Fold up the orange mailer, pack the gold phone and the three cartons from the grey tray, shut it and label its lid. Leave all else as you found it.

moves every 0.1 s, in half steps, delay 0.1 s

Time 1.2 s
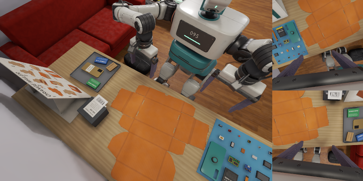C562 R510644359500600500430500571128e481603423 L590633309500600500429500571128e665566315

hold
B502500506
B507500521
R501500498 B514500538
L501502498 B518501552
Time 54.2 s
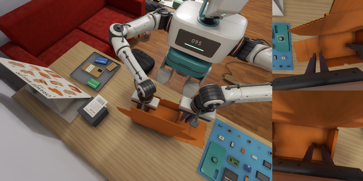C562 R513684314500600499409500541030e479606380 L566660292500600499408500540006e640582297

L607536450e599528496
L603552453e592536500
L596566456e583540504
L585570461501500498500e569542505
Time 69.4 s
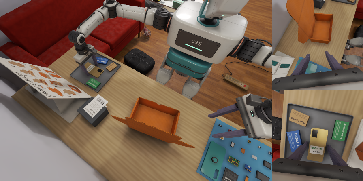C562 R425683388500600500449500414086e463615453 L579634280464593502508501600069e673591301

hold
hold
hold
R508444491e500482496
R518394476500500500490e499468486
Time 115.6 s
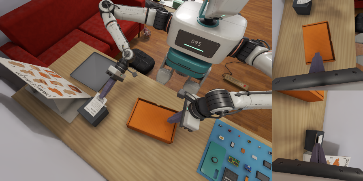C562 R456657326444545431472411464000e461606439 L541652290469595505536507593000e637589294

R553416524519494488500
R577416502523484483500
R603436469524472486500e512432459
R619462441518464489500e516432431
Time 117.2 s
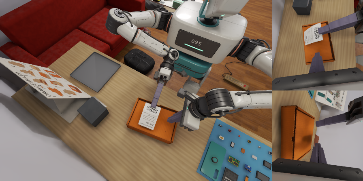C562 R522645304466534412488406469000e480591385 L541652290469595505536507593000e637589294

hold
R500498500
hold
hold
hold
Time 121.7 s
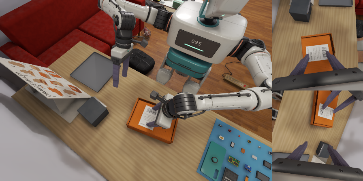C562 R477635337486592464467461414090e464592430 L521659297472595514536497593076e614595297

L501526503e501504498
R501500498 L500524500
L500518500
L502514501
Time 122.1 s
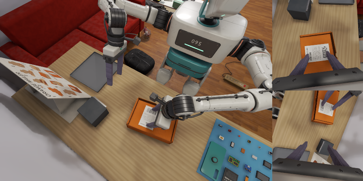C562 R476634337486593465467462414090e464592430 L521663297472595513536498593076e614596297

hold
hold
hold
hold
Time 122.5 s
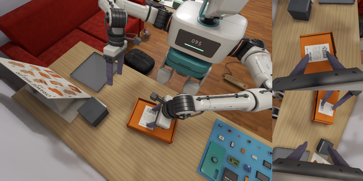C562 R476634337486593465467462414090e464592430 L521663297471595512536499593076e615596296

hold
R499500497
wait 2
R498502499
hold
L504506500504500498505
L516466500502500497500
L536424497499498497507
L570416494493494496500e566448501
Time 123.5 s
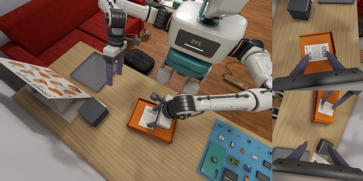C562 R475635337486593465467462414090e464592430 L523658297473595512536498593077e618592297

L602442494490490494506e592448500
L615456492490488494500e605458502
L619460489490488494505e603468508
L619460489488490493500e600476514
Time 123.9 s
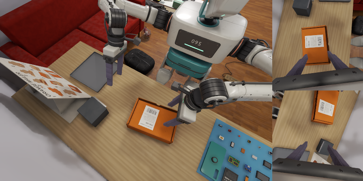C562 R475635337486593465467462414090e464592430 L545645295474597502528505596094e640583297

L620460492489490491506e599484517
L621460490489490491500e596490522
L612464490489490491500e587496524
L569480496
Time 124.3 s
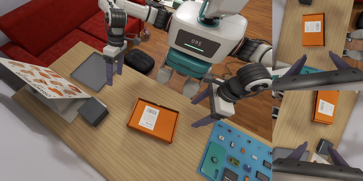C562 R475634337486593465467462414090e464592430 L571636293479597491521513597100e662581302

L523494499498498496500
hold
hold
hold
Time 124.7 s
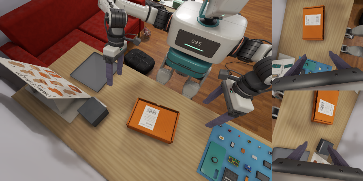C562 R475635337486593465467462414090e464592430 L577634293481597489520515597100e664581303

hold
hold
hold
hold
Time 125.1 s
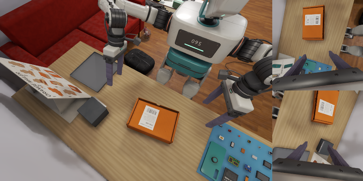C562 R475635337486593465467462414090e464592430 L577634293481598489520515597100e664580303

hold
hold
hold
hold
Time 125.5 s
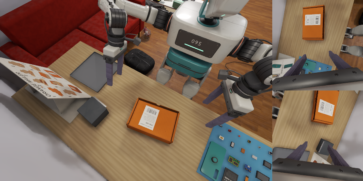C562 R475635337486593465467462414090e464592430 L577634293481598489520515597100e664580303

done
